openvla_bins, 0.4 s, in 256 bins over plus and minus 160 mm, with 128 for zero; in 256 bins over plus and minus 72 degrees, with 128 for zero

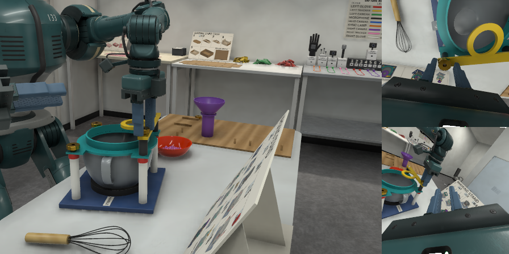R -222 -53 589, 79 -14 60, 47 -49 -73, 20. L -103 1 799, -4 95 30, 38 -26 89, 40. Base. Camera 439, 4 -96 -29

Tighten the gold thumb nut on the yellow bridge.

128 128 128 128 128 128 46 128 128 128 132 46 103 92 128 128 128
